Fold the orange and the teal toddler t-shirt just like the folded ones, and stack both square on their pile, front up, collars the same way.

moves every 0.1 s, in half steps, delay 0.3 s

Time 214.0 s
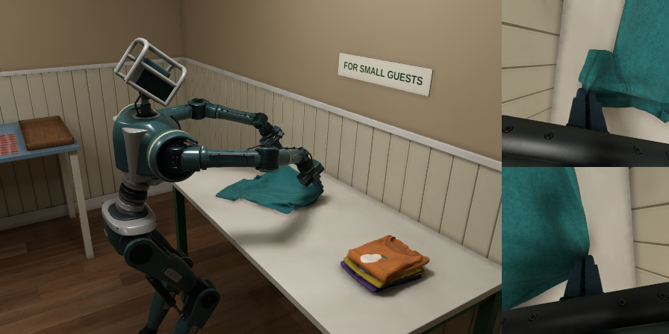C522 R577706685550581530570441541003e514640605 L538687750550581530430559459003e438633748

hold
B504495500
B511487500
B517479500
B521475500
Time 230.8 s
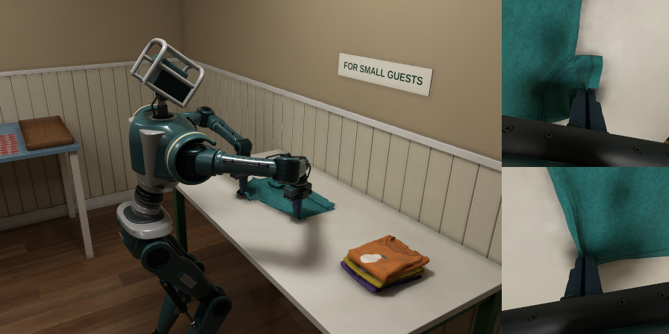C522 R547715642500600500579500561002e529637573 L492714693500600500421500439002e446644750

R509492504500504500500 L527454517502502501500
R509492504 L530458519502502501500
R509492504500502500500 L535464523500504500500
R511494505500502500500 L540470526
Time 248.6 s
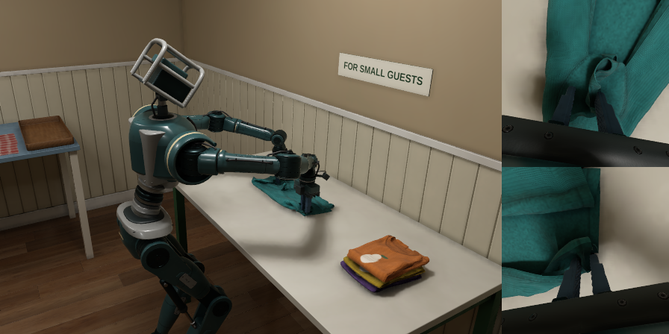C522 R557717652500600500554500416016e531639585 L536712720509599506416510446031e460644734

R506502505 L508502503502500497500
R514504508 L517504510505500494500
R523506512 L524506518506500492500
R529504514 L526506519507500490500
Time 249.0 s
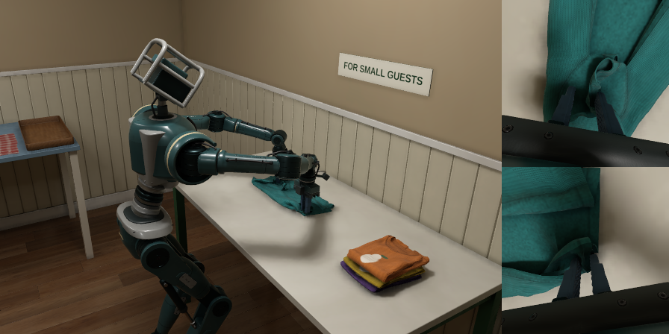C522 R557717652500600500554500416016e531639585 L537712721509599506416511446031e460644734

R533502516 L528504520506500492500
R534500517500500500500 L526502519502500494500
R537500514 L526500519502500494500
R535498513 L528498520504500495500
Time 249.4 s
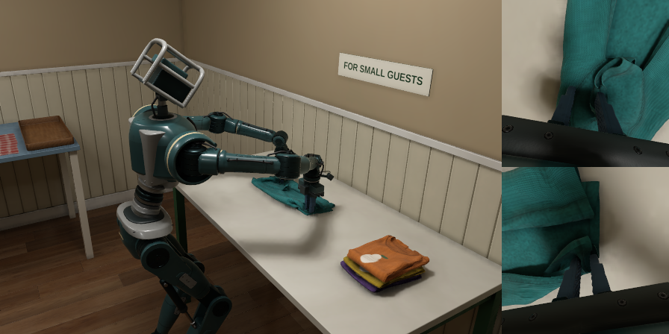C522 R563718655500600500554500416016e531640589 L542714724515598510417519447031e461645732

R532494513 L526494519504502495500
R529488511500500500504 L522488518502500497504
R523480509 L517478517
R517472507500500500513e498484513 L511468513500500500511
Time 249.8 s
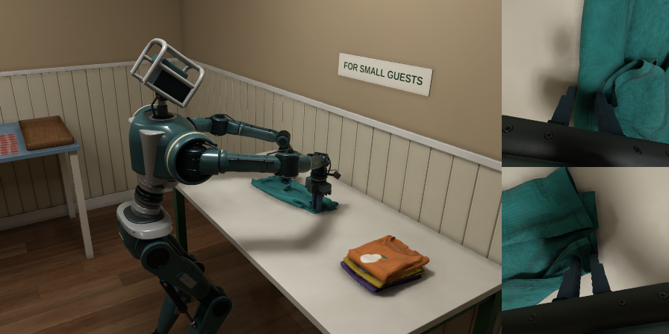C522 R570717658500600500554500416016e531642597 L548713729519597512418523447031e463647727

R511468505e500482507 L500466510498500503500
R502468504500500500514e500480500 L493468507495500506509
R497470500 L488470506495500506500
R494470501500500500514 L481472506496500509509
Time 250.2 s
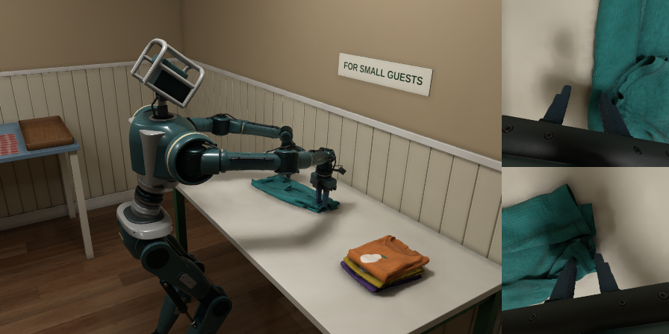C522 R574713660500600500554500416029e530641602 L551709732520597513418524448044e466645724

R492468504 L474474506495500511500
R489468505500500500509 L470474503494500508505
R488474503 L469478502495500506500
R489480502 L474484501496500505500
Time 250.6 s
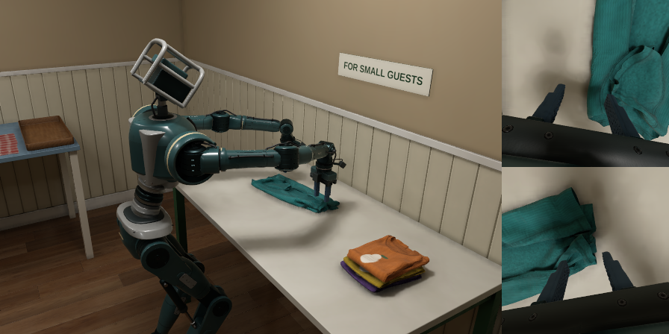C522 R574706661500600500554500416054e531637601 L548702733513599509417516447061e466642724

R493490500 L486492499498500503500
hold
R500500500
hold
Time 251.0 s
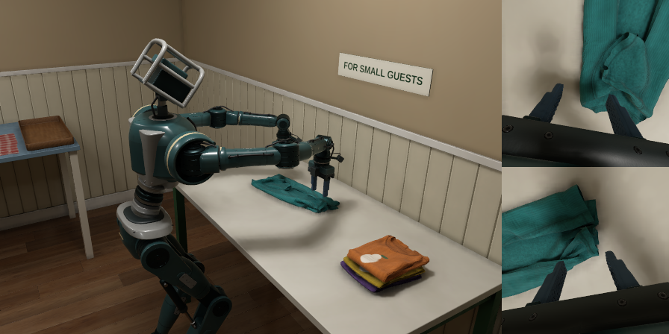C522 R572700661500600500554500416060e531634599 L542697734509599506416511447066e462639731

R500500500500498500500
R500502500500492497500
R498504499501484496496
R498506496501474496500
R497506493499466494500
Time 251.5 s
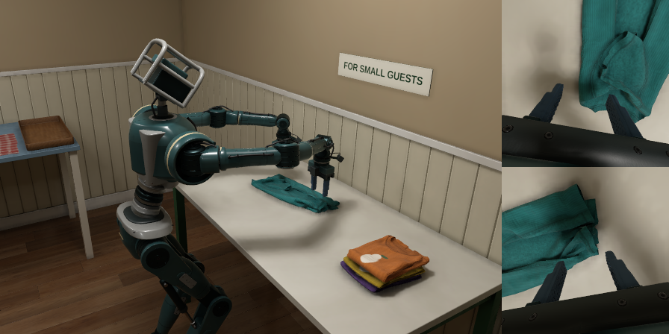C522 R572700661500600500554500416060e531634599 L541697734509599505416510446066e462639732

R498506496499466494500
R498508496499466494496
R496508495499464494500e499494484
R496508495500464493500
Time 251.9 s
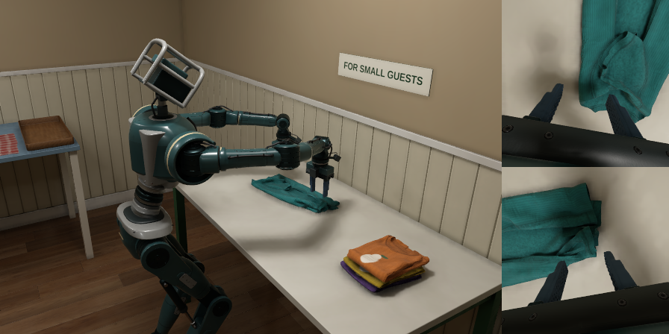C522 R571701661502600500566499425056e531634597 L541697733509599505416510446066e462639732

R498506496500466493500
R496506495499466494495
R498506496499464494500
R496508495499464494500
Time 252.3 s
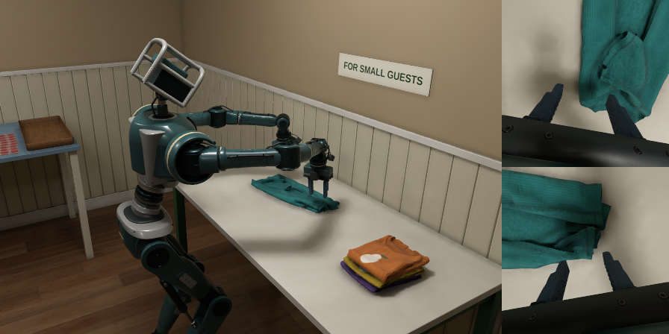C522 R571703659507600501584495446052e531634594 L541697734509599505416510446066e462639732

R496508495499466494500
R498506496499466494496
R498506496500466493500
R495506496500464493500e498494486
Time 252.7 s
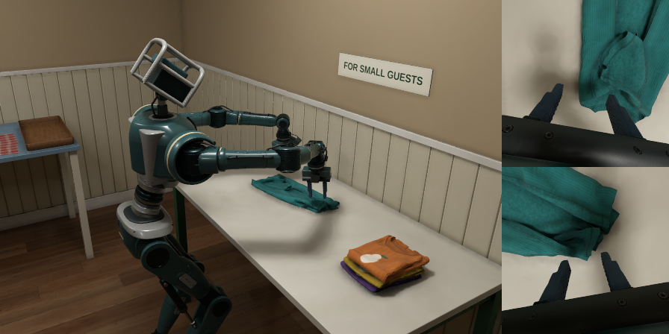C522 R570704658512599503596490473047e531635591 L541697733509599505416510446066e462639732

R495506496499464494500 Le500494500
R498506496499466494495
R498508496499466494500
R495508496499464494500
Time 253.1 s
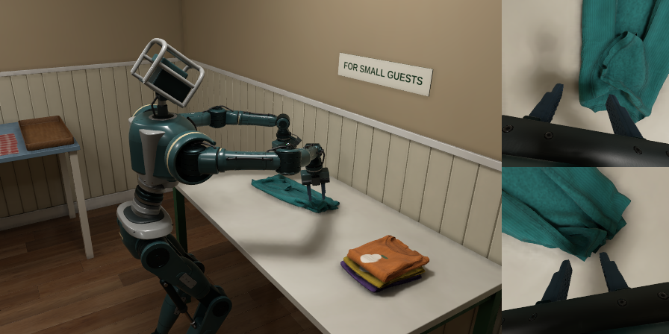C522 R569706658515599506599486496043e531635587 L541697734509599505416510446066e462639732

R495506496500466493500
R495506496500466493496
R496508495499466494500
R498508496499464494500
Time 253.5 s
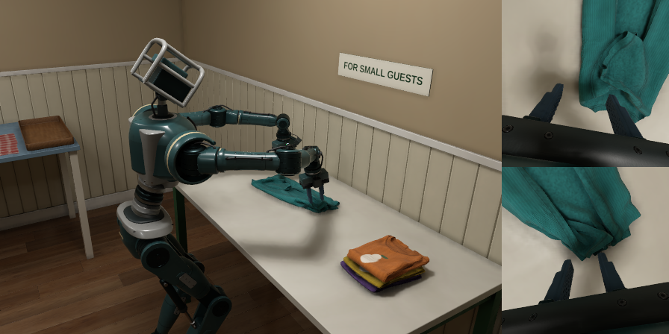C522 R568707657517598510595481526038e531635584 L541697734509599505416510446066e462638732

R497506498499464494500
R495506496499468494496
R497504498501474496500
R497504498500480497500
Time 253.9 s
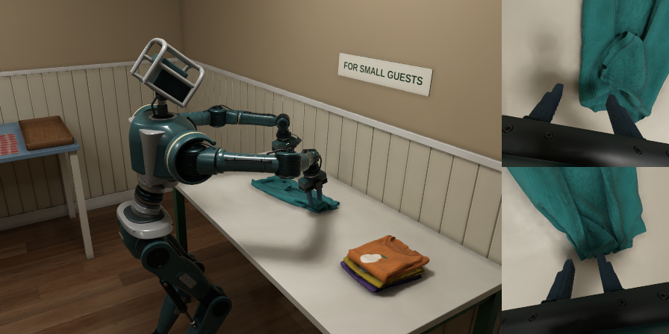C522 R568709656519597514583477550034e530636581 L541697733509599505416510446066e462638732

R498502499501488498500
hold
R500500500500500500500
hold
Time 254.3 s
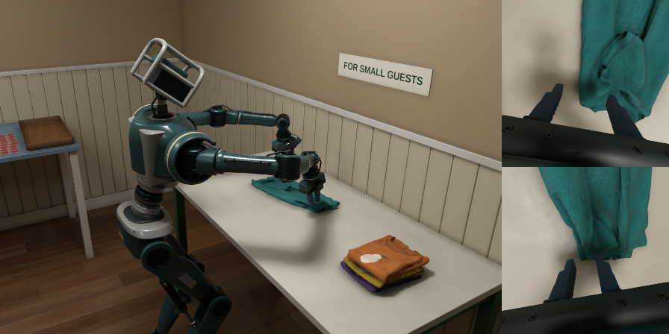C522 R567710655518597518570475567030e530637578 L541697733509599505416510446066e462638732

hold
R504500498504498495500
R505500496507496493500
R506500495513494489500
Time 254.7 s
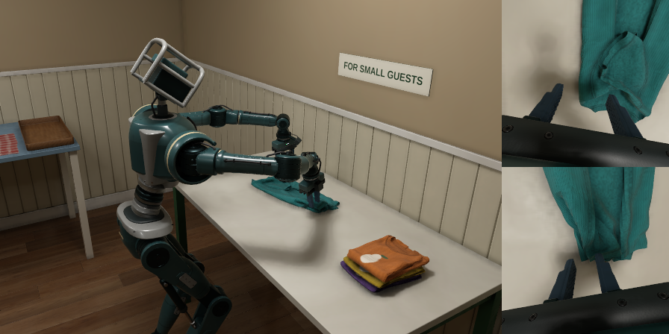C522 R567710655518597518569474568030e530637578 L541697734509599505416510446066e462638732

R510500497515492486500
R510504497518490486500
R510506497518490486503
R508506499516492484500
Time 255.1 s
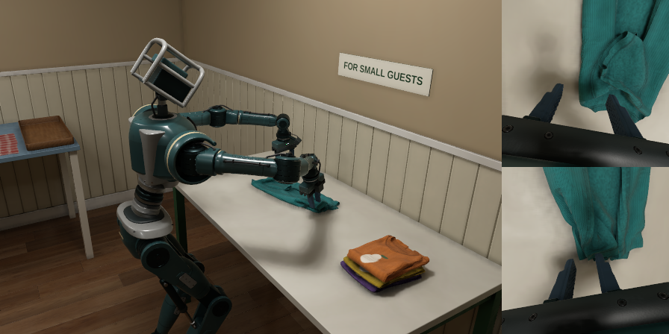C522 R567710655522595522566469568030e529637574 L541697733509599505416510446066e462638732

R509504501516492484500
R506508502515494486500
R507512500513496489500
R506514502511498491500
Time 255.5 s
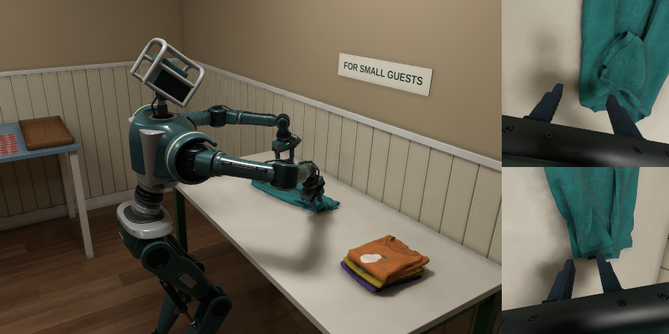C522 R570711654531587538556451567033e527640567 L541697733509599505416510446066e462638732

R508514503511500491500e498508496
R506512505509500494500
R507506507505500496500
R506504509
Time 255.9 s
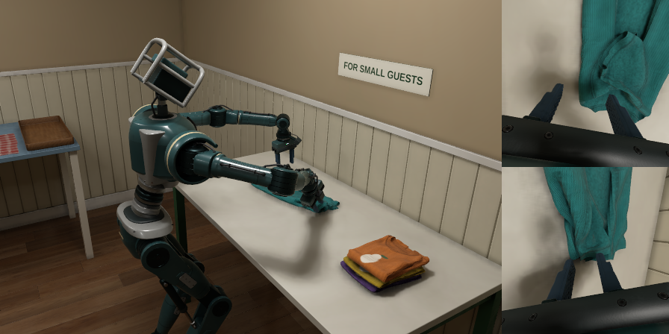C522 R571714655537580547549440564033e525643563 L541697734509599505416510446066e462638732

R506500509
R506500505
hold
R500500500
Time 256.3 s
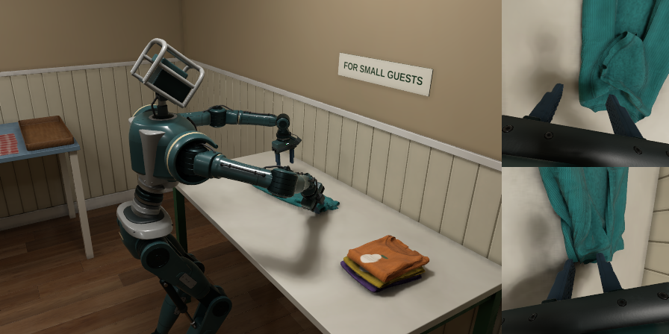C522 R572715656539577551547436561033e525644564 L541697733509599505416510446066e462638732

hold
hold
R496498495
R493496493499500502500
R493494493498500503500
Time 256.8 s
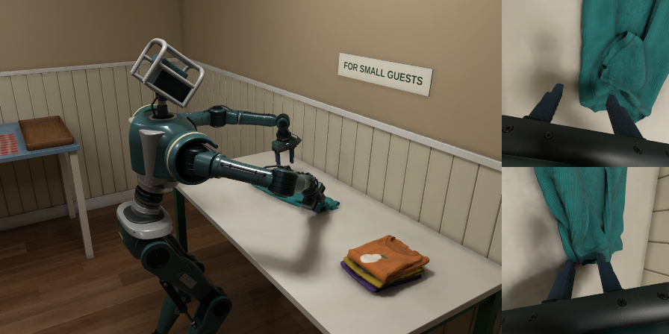C522 R573715657539577551547436561033e526644564 L541697734509599505416510446066e462638732

R493490493496500502500
R494486495496500502500
R497482498496500505500
R500486503
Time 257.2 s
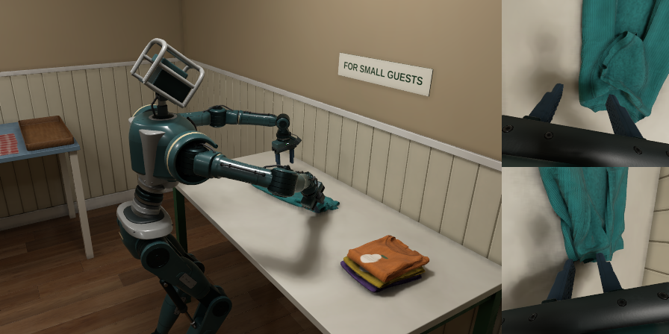C522 R572714655538578550547437562033e525643563 L541697734509599505416510446066e462638732

R505494506496500502500
R506498509
R509498509
R506500505499500502500
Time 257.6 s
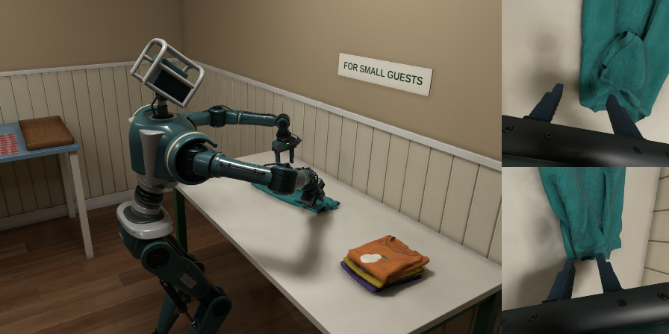C522 R571711655536580548549440563033e525641563 L541697733509599505416510446066e462638732

hold
hold
hold
R500506500
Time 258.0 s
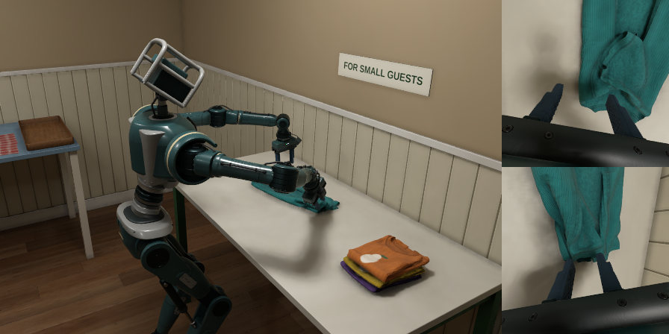C522 R573711657536581547549441564033e526641565 L541697733509599505416510446066e462638732

R500512500
R500516500
R500516500
R500514500
R500512500
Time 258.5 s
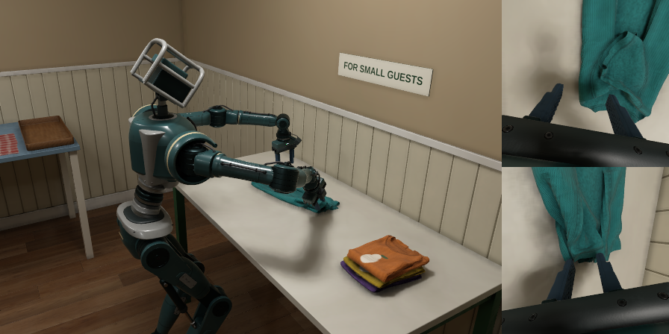C522 R573712657536581547549441564033e526641566 L541697733509599505416510446066e462638732

R500508500
R502506501501500498500
R502502504502500497500
R504500505505500496497
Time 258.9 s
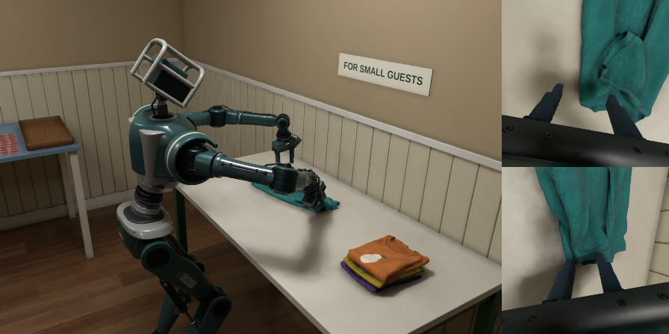C522 R573715657536581547549441564033e526643566 L541697733509599505416510446066e462638732

R504500505504500498496
R502500501
R499498502500500500503
hold
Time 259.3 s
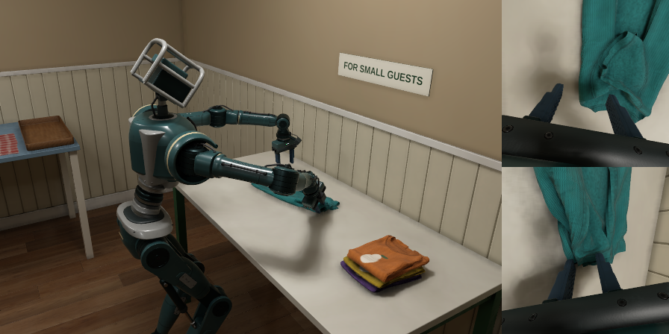C522 R573716657537580548548440563032e526644566 L541697733509599505416510446066e462638732

hold
hold
hold
hold
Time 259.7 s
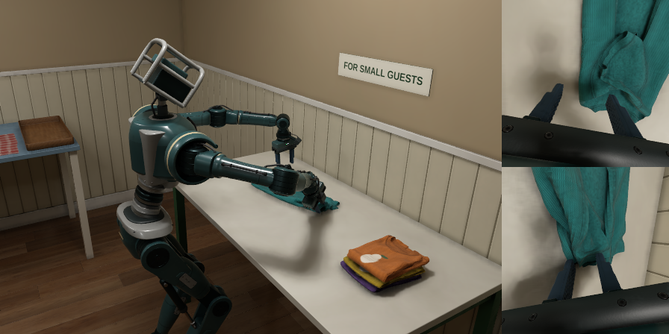C522 R573716658537579549548439563032e526644567 L541697734509599505416510446066e462638732

R500502497500500500493
R500502497500500500490
R498504496500500500492
R498504496500500500490
R498504496500500500496
R498504496500500500497
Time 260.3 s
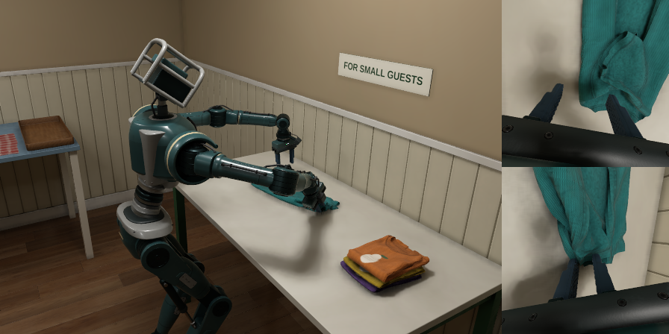C522 R573716657537579549548439563022e526644566 L541697733509599505416510446066e462638732

R496504495
R496504495500500500494
R497504498
R497504498500500500495
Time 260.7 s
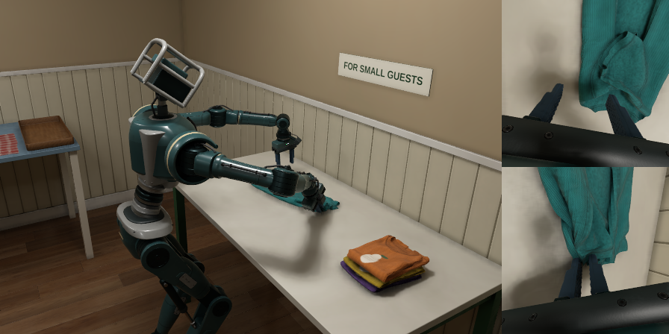C522 R573717656537579549548439563013e526644566 L541697733509599505416510446066e462638732

R497504498
R496504495
hold
hold
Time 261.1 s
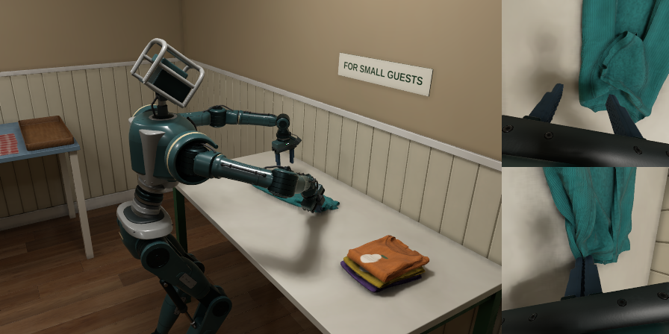C522 R572718656537579549548439563002e526645565 L541697734509599505416510446066e462638732

hold
R500494500499502502500
R497488500495502504500
R496482499491504506500
R495478496490506507500
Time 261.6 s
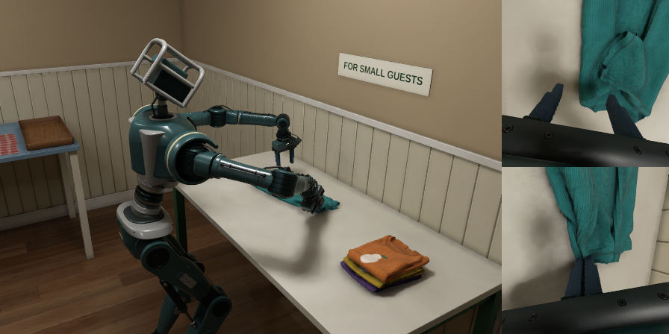C522 R572718655537579549548439563002e525645564 L541697734509599505416510446066e462638732

R494478495490506510500
R492478494489506512500
R490478493487508511500
R487478493487508511500e507476515
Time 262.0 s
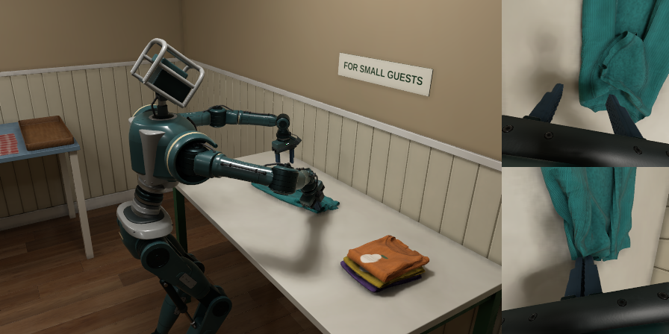C522 R571714654535584542553445564002e526642565 L541697734509599505416510446066e462638732

R487484493489506509500
R492488494493502507500
R495494496496502505500
hold
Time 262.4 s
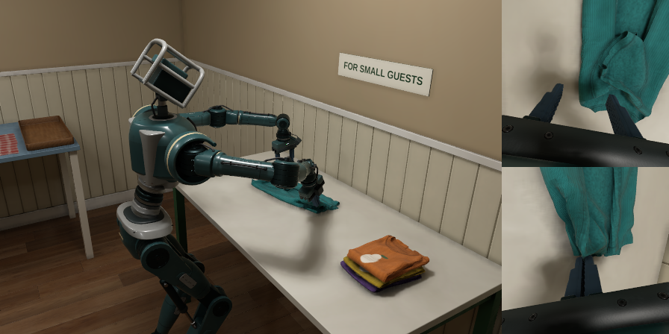C522 R568709653530590533561456566002e527638567 L541697733509599505416510446066e462638732

hold
hold
R494494498496502502500
R487486493494504505500
R480482490491504509500
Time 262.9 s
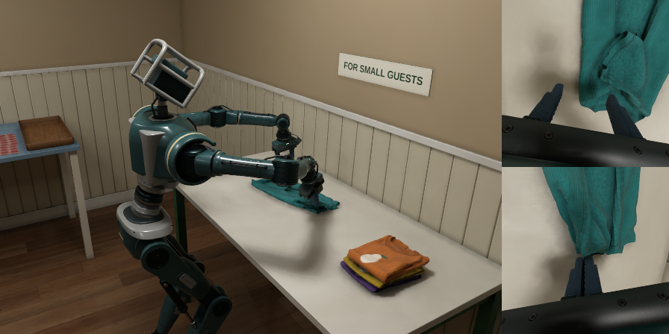C522 R567708652528591530563459566002e527636568 L541697733509599505416510446066e462638732

R475480487490506510500
R472482487490508510500
R471486486489508512500
R471488486489506512500
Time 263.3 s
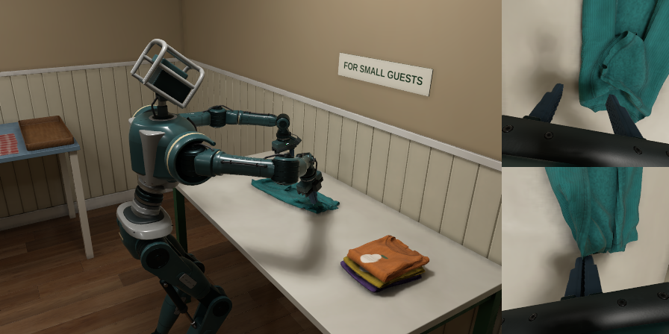C522 R566706651526593526565463566002e527635568 L541697734509599505416510446066e462638732

R468490487492506511500
R466492485492506511500
R467494484490508510500
R472496487491506509500
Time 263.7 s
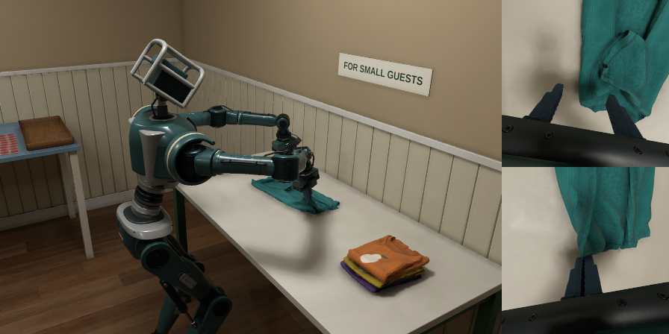C522 R559702648519597517572475565002e527633568 L541697734509599505416510446066e462638732

R479498492495504506500
R489500495496502505500
R497500498
hold
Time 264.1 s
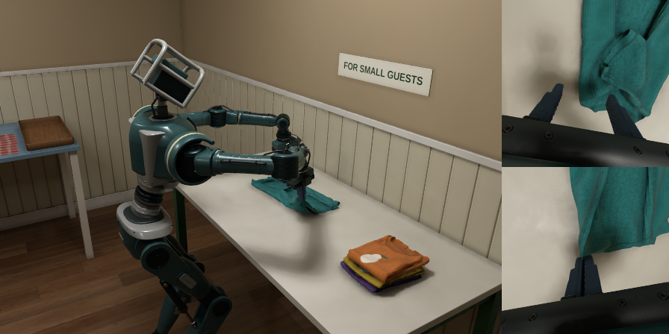C522 R552701645513599510577484562002e527631568 L541697734509599505416510446066e462638732

hold
hold
R500514500
R503526500498500503500
R507526497496500505500e503502510
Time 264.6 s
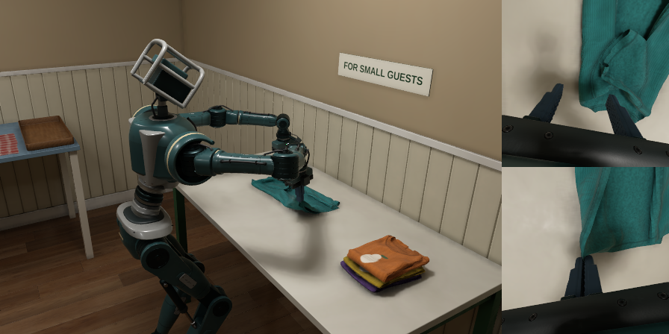C522 R550701644511599508577486562002e527631568 L541697733509599505416510446066e462638732

R511516498495500506500
R521502505495500506500
R531492512494500508500
R535490513494500508500
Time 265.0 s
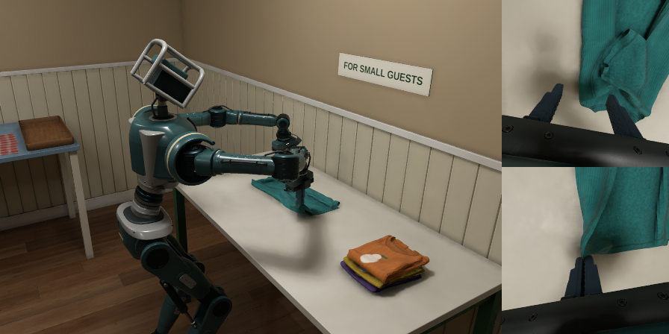C522 R551705644509599507578489562002e528632569 L541697733509599506416510446066e462639732

R534492515494500505500
R534498515494500505500
R533500516495500506500
R533506516495500506500
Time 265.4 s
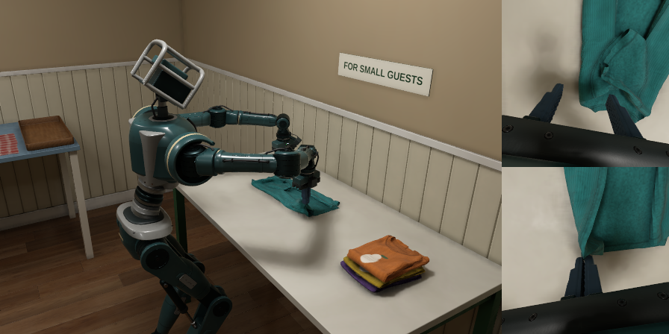C522 R557704646503600503578496562002e529632576 L541697734509599505416511446066e462639732

R532510518495500506500
R529514518495500506500
R528518515495500504500
R525524513495500504500
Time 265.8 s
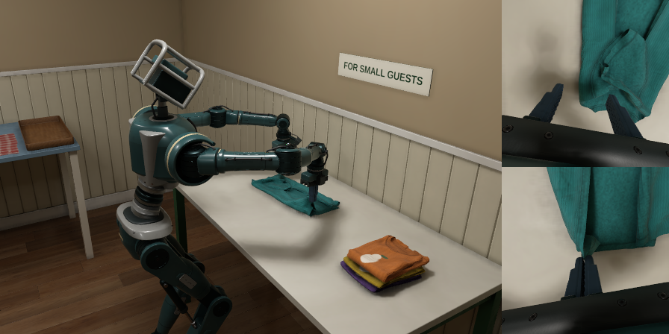C522 R563704649499600499578501563002e531634585 L541697734509599506416511446066e462639732

R522528514495500506500
R521530512495500506500
R517530510496500505500
R511526508498500503500
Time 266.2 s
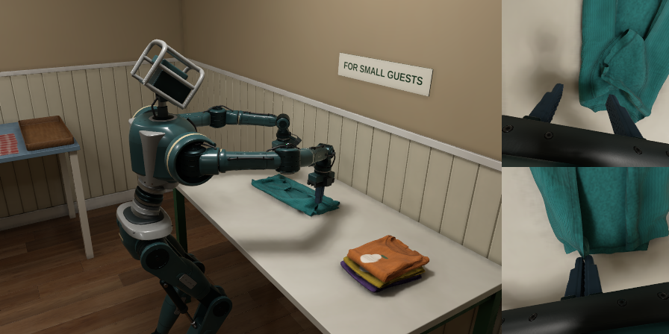C522 R570708653494600495578508562002e531638596 L541697733509599506416511446066e462639732

R507520507496500502500
R505512504
hold
hold
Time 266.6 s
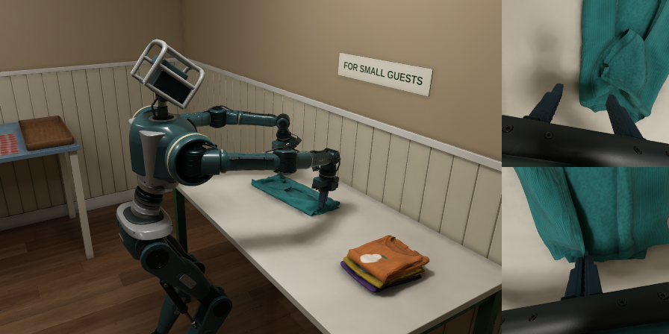C522 R574714655490599492577513562002e530643606 L541697734509599506416510446066e462639732

hold
hold
R503500502503500500510
R504500505504500498513e500490500
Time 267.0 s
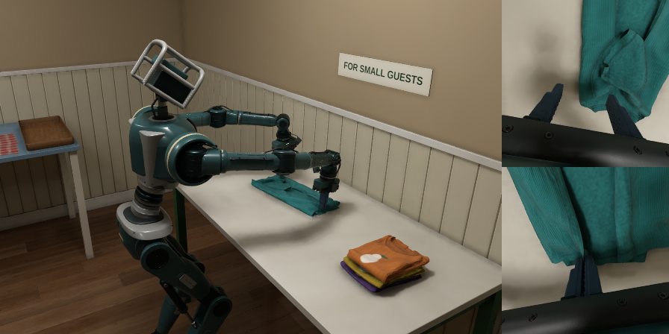C522 R575716656489599491577514562002e529644609 L541697733509599505416510446066e462639732

R505500506502500497500e499492504
R505498506502500497500 L500500500
R503502502
R503500500
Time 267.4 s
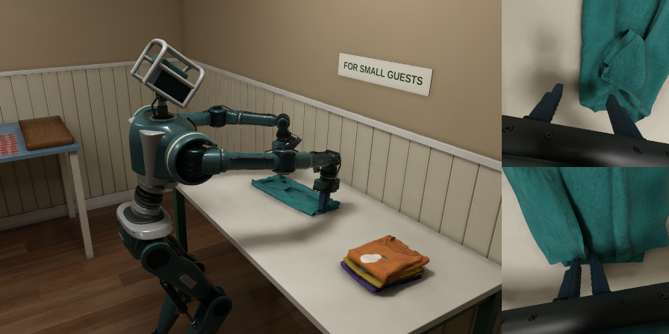C522 R575716656490599493577513562015e529644609 L541697734509599505416510446066e462638732

hold
hold
hold
hold
R503490502501500498505 L494504498499498502504
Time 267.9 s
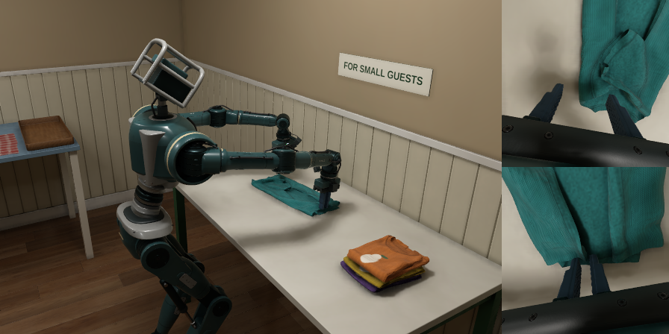C522 R576716657491599494578511562015e529643609 L541697733509599505416510446066e462638732

R505482506502500497512 L486508495496496505513
R507474510502500497500 L477512491495496506500
R506472512504500495509 L472514487494496508511
R502478514504500495500 L471516489493494510500
R498486513504500495515 L471518489494494508504
R494492515504500495500 L467520488496494505500
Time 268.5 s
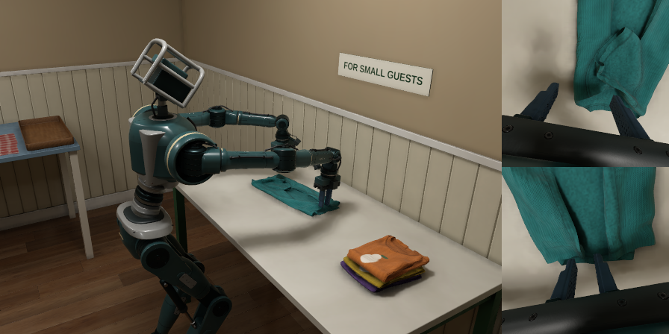C522 R577712658493600495578509562027e529642609 L539699732506600504417507444079e461639733

R490496517502500497520 L465520490499494502504
R487500518502500497500 L468522489500494500500e480500528
R487500518502500497524 L471522489500494500500e481500523
R490504517502498497500 L477522491500496500500
